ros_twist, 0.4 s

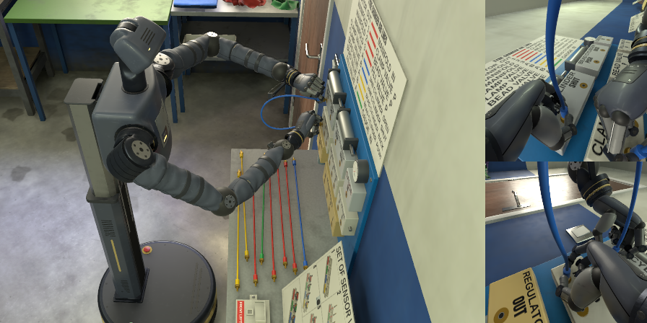R 659 230 1049, 79 45 -41, -4 71 70, 2, tips 20 35 107, 21 58 109, 7 45 62, -10 43 56, -22 42 51. L 659 216 1164, 82 -40 -40, 1 71 -71, 2, tips 21 -34 107, 19 -57 106, 7 -45 63, -10 -42 56, -22 -42 51. Base. Camera 407 -1213 2197, -2 73 -68, 100 4 1

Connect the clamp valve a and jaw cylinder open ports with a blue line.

right_twist: {linear: {x: 0.000, y: -0.001, z: 0.000}, angular: {x: 0.00, y: 0.00, z: 0.00}}
right_gripper: {position: 0.009}
right_thumb: {thumb_x: 0.000, thumb_y: -0.024, thumb_z: 0.006}
right_index: {index_x: -0.002, index_y: 0.023, index_z: 0.006}
right_middle: {middle_x: 0.000, middle_y: 0.000, middle_z: 0.000}
right_ring: {ring_x: 0.000, ring_y: 0.000, ring_z: 0.000}
right_little: {little_x: 0.000, little_y: 0.000, little_z: 0.000}
left_twist: {linear: {x: 0.002, y: -0.001, z: 0.002}, angular: {x: 0.00, y: 0.00, z: 0.00}}
left_gripper: {position: 0.008}
left_thumb: {thumb_x: 0.001, thumb_y: 0.026, thumb_z: 0.009}
left_index: {index_x: -0.004, index_y: -0.023, index_z: 0.006}
left_middle: {middle_x: 0.000, middle_y: 0.005, middle_z: 0.000}
left_ring: {ring_x: 0.000, ring_y: 0.000, ring_z: 0.000}
left_little: {little_x: 0.000, little_y: 0.000, little_z: 0.000}
cmd_vel: {linear: {x: 0.000, y: 0.000}, angular: {z: 0.000}}
